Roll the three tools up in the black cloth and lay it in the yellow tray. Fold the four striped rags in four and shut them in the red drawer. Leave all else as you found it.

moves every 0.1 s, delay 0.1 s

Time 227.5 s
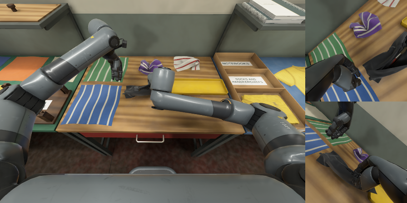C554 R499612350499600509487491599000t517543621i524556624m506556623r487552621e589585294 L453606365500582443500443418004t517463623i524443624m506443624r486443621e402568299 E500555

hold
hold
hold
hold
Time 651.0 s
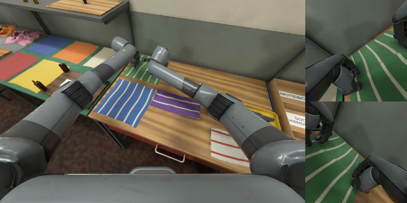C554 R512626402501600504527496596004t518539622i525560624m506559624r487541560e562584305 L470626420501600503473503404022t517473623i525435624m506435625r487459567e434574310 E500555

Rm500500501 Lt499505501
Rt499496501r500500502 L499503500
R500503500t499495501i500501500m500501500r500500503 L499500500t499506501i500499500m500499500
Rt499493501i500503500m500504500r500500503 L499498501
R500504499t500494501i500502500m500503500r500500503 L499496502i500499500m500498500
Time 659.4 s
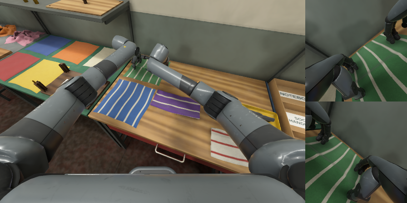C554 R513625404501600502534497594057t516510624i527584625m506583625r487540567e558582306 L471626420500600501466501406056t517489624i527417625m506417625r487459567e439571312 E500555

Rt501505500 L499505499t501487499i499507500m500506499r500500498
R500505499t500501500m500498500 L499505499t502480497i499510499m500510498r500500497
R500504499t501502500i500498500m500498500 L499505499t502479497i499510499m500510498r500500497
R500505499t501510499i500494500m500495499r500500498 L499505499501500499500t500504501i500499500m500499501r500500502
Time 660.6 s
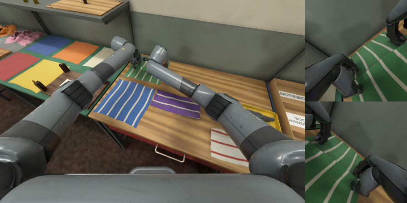C554 R513626402501600503534497594022t518531621i526570624m506569624r487540564e560584305 L471626418501600502466502406038t517479623i526425624m506425624r487459566e434574311 E500555

R499503500t499488502r500500502 Lt500500501i500501500m500501500r500501500
Rt499489502m500501500 Lt501493499i500504500m500503499r500500499
L499506500t500503501i500500501m500499501r500500501
Rt499492501 Lt500504501
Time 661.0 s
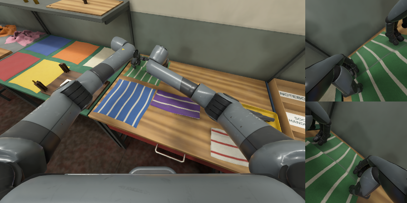C554 R513625402501600503534497594035t517521623i526573625m506573624r487540567e560584306 L471626418501600502466502406031t517476623i526428624m506428624r487460566e434574310 E500555

hold
Lt500506501
Rt500496500 L499505500
R500503500 L499504500t500506501e496499500
R500501500t500495500i500502500m500502500 L499502500t500508501i500498500m500498500
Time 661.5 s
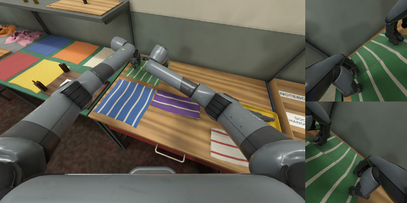C554 R513625402501600503534497594038t516519624i526573625m506573624r487540567e560584305 L471626418501600502466502406034t517478623i526427625m506427625r487460566e434574310 E500555

R500499501 L499500501t500508501
R500498502t500495500i500504500m500504500 L500499502i500498500
R501497502 L500499502t500506500i500497500m500498500
R501498502t500499500i500504500m500503500 L501499502
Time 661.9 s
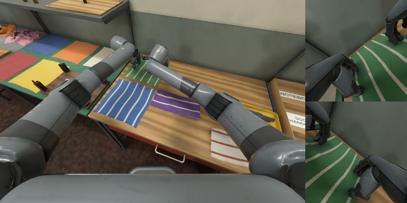C554 R513625402501600502534497594046t516513624i526576625m506576625r487540567e560584305 L471625418501600501466502406044t517485624i526425625m506425625r487460566e433573310 E500555

R501499503t500501500m500502500 L501499503t500501500i500496500m500496500
R500500503t501500500i500503500m500503500 L501499503t500499500
R501500502t500499500i500503500m500503500 L501500503t500500499i500496500m500496500
R501500502m500503500 L501500502
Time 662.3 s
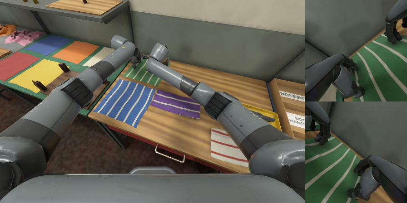C554 R513624403501600503534497594050t517513624i527580625m506580625r487540567e559583306 L471625419501600502466502406050t517487624i526421625m506421625r487460566e435572311 E500555

R501500503t500497500i500503500m500504500 L501500502t500503500i500496500m500496500
R501500502t500498500m500502500 L501500502t500502500i500498500m500498500
R501501502t500497500i500503500m500503500 L501501502t500503500i500497500m500496500
R501503502 L501503502
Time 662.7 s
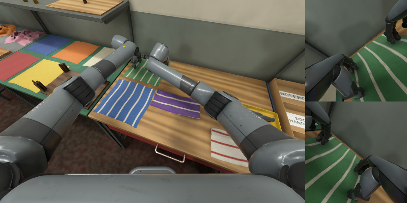C554 R514624404501600503534497594056t517511624i527583625m506583625r487540567e559582306 L471625420501600502466502406056t517489624i527417625m506417625r487460566e437571311 E500555

R500504501 L500504501
R500505500i500501500 L500505500t500501500
hold
Rt500499500
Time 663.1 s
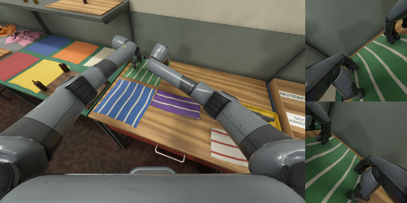C554 R514625405501600503534497594059t517509624i527585625m506585625r487540567e558582307 L472626421501600502466502406059t516491623i527416625m506415625r487460566e439570312 E500555

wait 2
Lt501502501
R500504500499500500500t500498500
Lt501502500
hold
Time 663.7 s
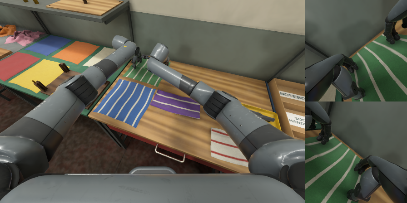C554 R514625405501600502534498594059t517509624i527585625m506585625r487540567e558582307 L472626421501600502466502406059t516491624i527416625m506415625r487460566e439570312 E500555

L499506500500500500500
Lt501502500
hold
Rt500498500
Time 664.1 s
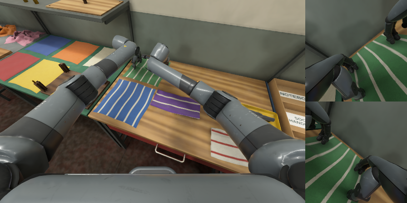C554 R514625405501600502534498594060t517508624i527585625m506585625r487540567e558582307 L472626421500600501466501406060t516491623i527416625m506415625r487460566e439570312 E500555

hold
Rt500497500 Lt501503500
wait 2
R500504501t500499500i500499500m500499500 L499505501t501501500m500501499
Rt500503500i500498500m500498500 L500505501t501496500i500501499m500502499
R500504502t501510500i500495500m500495500r500500498 L500505502t501488499i500505499m500505499r500500498
Rt500505500r500499500 L500505502t501480498i499508499m500509499r500500497
R501504503t501507500i500497500 L500505503t501478498i499510500m500510499r500500497
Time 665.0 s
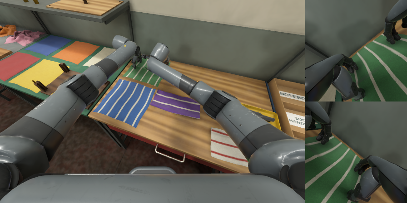C554 R514625405501600502534498594057t516509623i527582625m506583625r487540566e558582307 L472626422500600501466501406056t517489623i527418624m506417624r487460566e441569313 E500555

R501504503t501513499i500494500m500494499r500500497 L501505503t501486498i499508500m500508499r500500497
R501504503t500502500i500498500m500498500r500501500 L501504503501500500500t500511502i500498501m500497502r500500503
R501504502t500502500i500498500m500498500 L501504502t499514502i500497500m500497501
R501504502r500500502 L500504502t499513502i500495501m500497501
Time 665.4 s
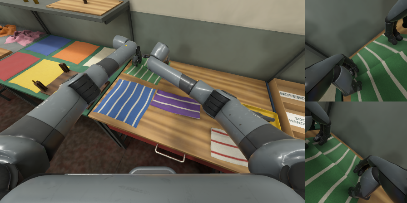C554 R514625406501600501534498594043t517517623i526577625m506577624r487540565e557581307 L472626423501600502466502406030t518472622i526426624m506426624r487460563e442569313 E500555

R501504502t500501500i500498500m500498500 Li500501500m500501500
R502504502t500503500m500499500 L499505501t499507501
R501504502t500509499i500496499m500496499r500500498 L500505502t500503501i500503500m500502500
R501504502t500504500i500498500m500498500r500500501 Lt500498500i500501500m500501500
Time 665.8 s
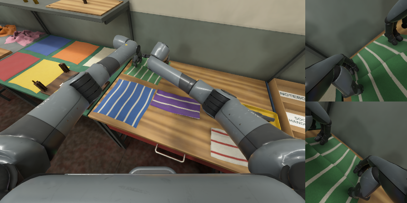C554 R514625407501600502534498594043t517516623i526576625m506576624r487540567e557581307 L472626423501600502466502406040t517480623i526424625m506424624r487460566e444568313 E500555

R501504503t500505500i500497500m500498500r500500499 L500506502t500492499i500503500m500503500r500500498
Rt500500501i500499501m500499501r500500501 Lt501485498i500506499m500506499r500500497
R501504503t500504500i500499500m500499500 L500505503t502479495i499509498m500508497r500500497
Rt501512498i500495499m500494499r500500498 Lt502483496i499508499m500508498r500500497
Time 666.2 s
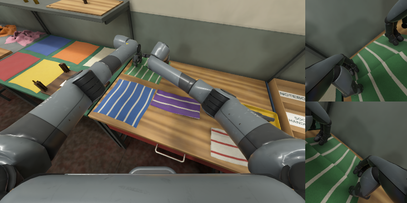C554 R514625408501600502534498594036t516520623i526572625m506573624r487540566e556581308 L473626424500600502466502406032t517476623i526428624m506428624r487460565e447566314 E500555

Rt501503500i500498500m500499500r500500501 Lt499511502i500497501m500497502r500500503
Rt501499500i500501500r500500501 Li501494502
Rt500495501 Lt499514503i501492502
Rt500495501 Lt500509501m500498500
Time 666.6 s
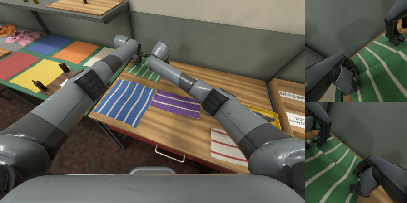C554 R514625408501600502534498594029t517525623i526570625m506571624r487540567e556581308 L473626424501600503466503406025t517471622i526430625m506430625r487460566e448565314 E500555

Rt500495501 Lt500508501i500499500
Rt500494501 Lt500509501
Li500501499
R501504500t499494501 Lt499508501
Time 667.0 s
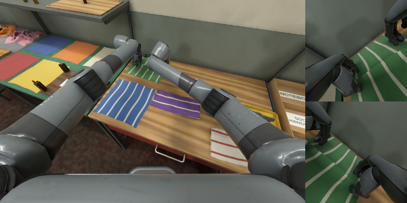C554 R515625408501600502534498594032t517523623i526572624m506572624r487540567e556581308 L473626424501600502466503406033t517477623i526427625m506428625r487460567e448565314 E500555

hold
Rt500499500 Lt500502501m500501500
R500504499t500507499i500497500m500497499r500500499 L498505499501499500500t500494499i500503500m500504499r500500499
R500504498501500499500t500503500m500497500r500500499 Lt501488498i500506499m500506498r500500497
R500504499502500499500t500505500i500499500m500498500 L498505499501500499500t502482496i499509499m500508498
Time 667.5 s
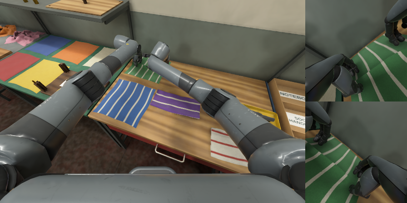C554 R514625408501600502534498594030t517524623i526570624m506570624r487540566e556581308 L473626424500600503467503406030t517476623i526430624m506430624r487460566e446567314 E500555

R500504500t500500501i500499500r500500501 L499505500502500499500t501487497i500506499r500500497
R500504499501500500500t500501500r500500501 L499504500502500499500t501489497i500506499m500506499r500500497
R500505499501500499500t501507498i500496499m500496499r500500499 L499503499t500492498i500506499m500505499r500500497
R500505499501500499500t501513496i499493498m500493498r500500497 L499502499501500499500m500505499r500500497
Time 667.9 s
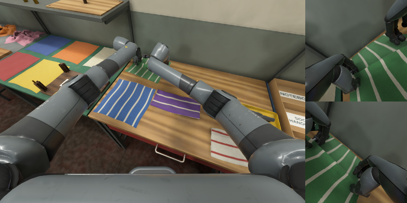C554 R514625407501600504533496594026t517526623i526569624m506569624r487540567e557582307 L473627423502600505466506406005t518459619i525438623m506438622r487459562e442570313 E500555

Rt501512497i500494499 L499502499t500495499i500505499m500504499r500500497
R500503499501501500500t501512497i500494499m500494498r500500497 L499502500501500500500t500495499i500505499m500504499
Rt499491503i500504502m500502502r500500503 L499502499r500499498
R500501499501500499500t499493504i500500502m500500503r500500503 Lt501494498i500506499m500504499
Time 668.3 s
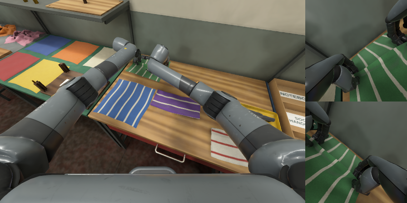C554 R514626406502600505534494594005t518540620i525562623m506561622r487540563e558582306 L473627423502600507466507406000t518457619i525441623m506442622r487459559e439571312 E500555

Rt499495503m500499502 L499502500500500500500t501493498m500504499r500499499
Rt500499501i500495500m500496500 Li499507498m500504499r500499499
R500504500t500502500m500497499 L499502500500500500500m500504499r500499499
Rt501509497i499494498m500494498r500500498 Lt501492497i499508498m500505499
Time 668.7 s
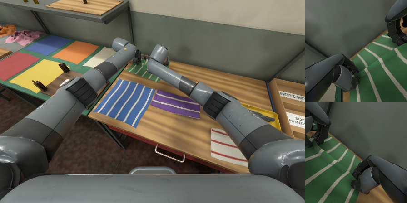C554 R514625407503600506534493594008t517536623i525561625m506560624r487540566e558583306 L472626423503600507466508406000t518457620i525441624m506443622r487458557e438572312 E500555

R500504500500500500500t502516495i499491497m500492497r500500497 L500503500500500500500
Rt502514495m500493497r500500497 L500503500t501491497m500505498
Rt501511496r500500497 Lm500505498
Rt501511496i499493498m500495498r500500497 Lt501490496i499509497
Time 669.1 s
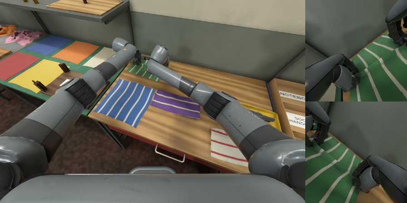C554 R514626406502600507534493594000t518542621i524557624m506555623r487540563e558583306 L472626423503600508466509406000t518457620i525441624m506444623r486457557e438572311 E500555

Rr500500497 Lm500506498
Rt501512496m500494498r500500497
Ri499492497 Lt501489496
Rt502513495r500501498
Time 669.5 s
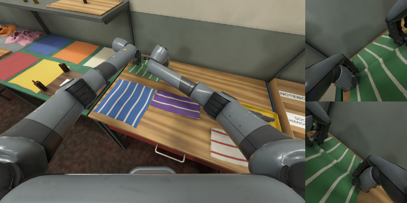C554 R514626406502600507534493594000t517543621i524557624m506555623r487540559e558583306 L472626423503600508466509406000t518457621i525441624m506445623r486457557e438572311 E500555

Ri499491497m500494497r500501498
hold
Rr500501499
Li499510497
Rr500501499 L499503500
R501501500 L499501500m500506497
R501498500500501500500 L500499500499501500500
R501494499499502500500e503495502 L500494499499502500500t501488496
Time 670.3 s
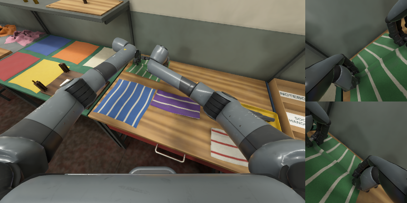C554 R514626406502600507534493594000t517543622i524557624m506554623r486542556e558583306 L472626423503600508466508406000t518457621i525441625m506445623r486457557e437572311 E500555

R501490497499502500500 L500490497499502501500
R502486495 L501486496499502501500m500506497
R503485495499501500500 L501485495498501501500t501488495i499511496m500507497
R503485494 L502485494
